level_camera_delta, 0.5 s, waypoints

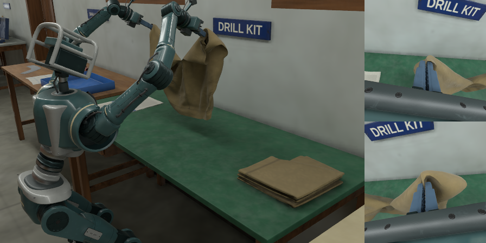R 76 204 1600, 59 51 63, 73 0 -68, 4. L -170 199 1924, 77 50 39, 45 0 -90, 3. Base. Camera 1519, -1 35 94, 100 4 0

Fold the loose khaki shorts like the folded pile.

R456497467500500500498 L456498468500500501497 B500500500
